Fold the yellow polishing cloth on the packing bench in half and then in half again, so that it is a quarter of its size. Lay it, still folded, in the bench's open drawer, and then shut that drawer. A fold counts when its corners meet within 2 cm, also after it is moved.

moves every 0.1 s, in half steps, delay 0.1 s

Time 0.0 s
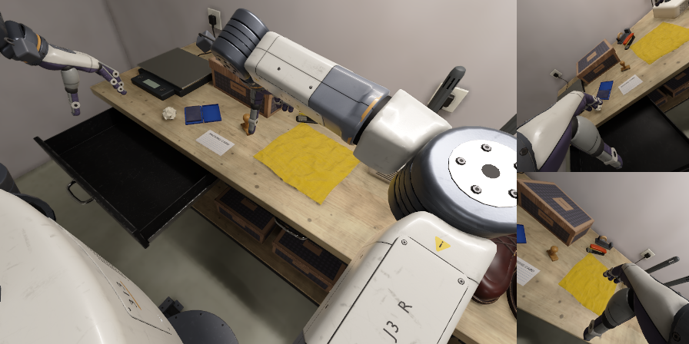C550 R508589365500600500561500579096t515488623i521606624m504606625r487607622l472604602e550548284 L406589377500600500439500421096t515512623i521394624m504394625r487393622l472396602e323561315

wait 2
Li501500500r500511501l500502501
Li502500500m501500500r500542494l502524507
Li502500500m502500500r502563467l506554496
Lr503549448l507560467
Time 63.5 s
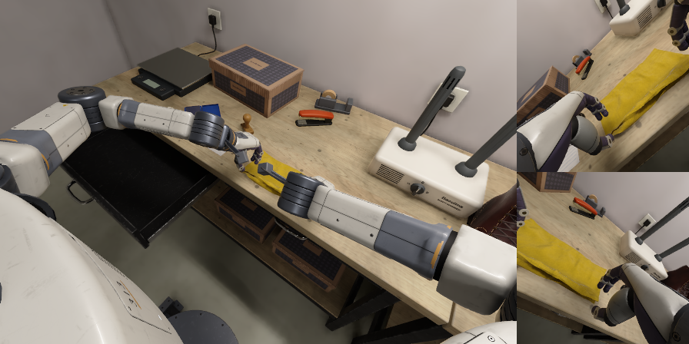C550 R540636334505600504566494575033t515522625i524571625m506571625r490540566l479539560e572559254 L498638372504600504426506434034t515478624i524429625m506429625r490460566l478460559e396594376

R588470453500492500500e522488390 L546486482502538502500
R592480451500492500500e516496389 L548496480500538502500
R594482450502494498500e510506390 L546500482500536502500
R594482450502494498500e503510395 L546498482500538502500
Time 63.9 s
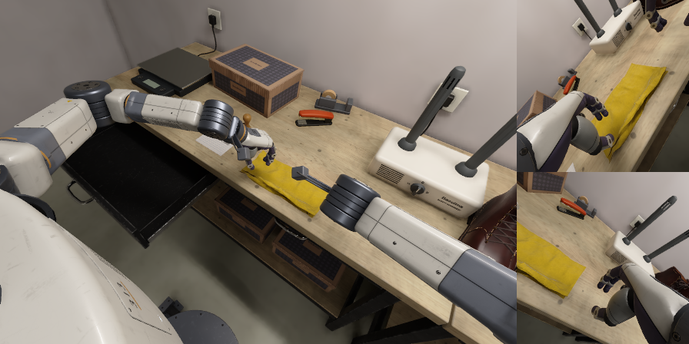C550 R557628325504600505562493578033t515522625i524571625m506571625r490540566l479539560e577556232 L507635368503600503410504456034t515478624i524429625m506429625r490460566l478460559e402592377

R595484448500492500500e495510402 L546498482500538502500
R592484450500492500500 L546498482500538502500
R590484453502494498500 L546500482500538502500
R581484458502494498500 L546500482500538502500
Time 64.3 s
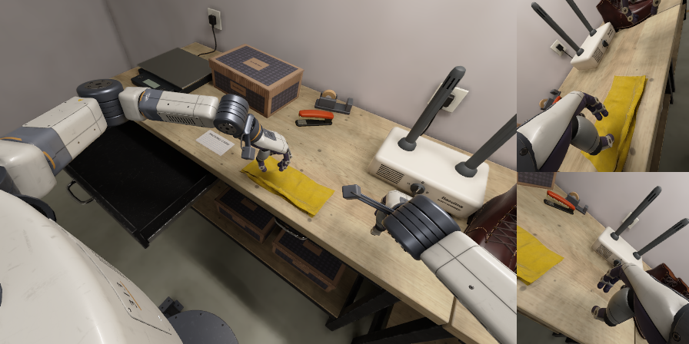C550 R576624314504600507558492581033t515522625i524571625m506571625r490540566l479539560e576559211 L516634364502600502402502482034t515478624i524429625m506429625r490460566l478460559e410591377

R563488467 L546500482500538502500
R543492477 L546500480500538502500
R520496489500498500500 L546500482500538502500
L546502482500538502500e553496487
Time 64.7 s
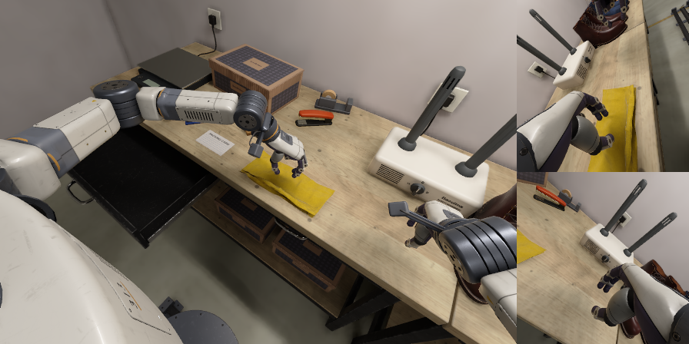C550 R590621307504600508555491583033t515522625i524571625m506571625r490540566l479539560e574562201 L526634360501600502400500510034t515478624i524429625m506429625r490460566l478460559e421591375

L546504480500538502500
L545506478500538502500
L543508477500538502500
L542508479500536502500
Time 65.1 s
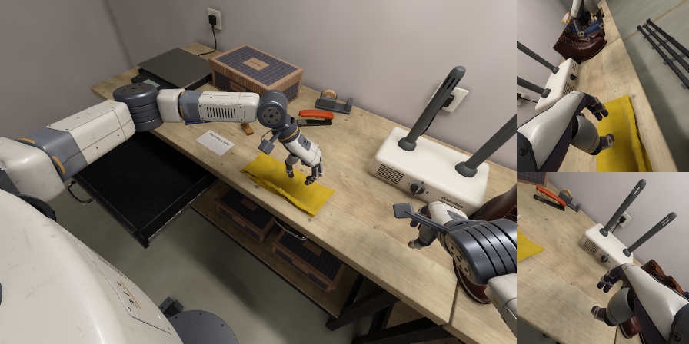C550 R591621307504600508555491583033t515522625i524571625m506571625r490540566l479539560e574562200 L536635356499600501407499536034t515478624i524429625m506429625r490460566l478460559e433591372

L542508479500536500500
L540508479500532500500
L536508478502520500500
L529506483502508500500
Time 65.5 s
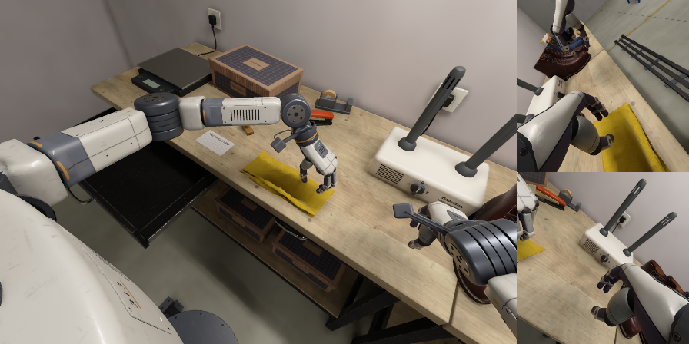C550 R591621307504600508555491583033t515522625i524571625m506571625r490540566l479539560e574562200 L544637351499600501419498559034t515478624i524429625m506429625r490460566l478460559e446592365

L516504491
hold
L500500502500500500500
hold
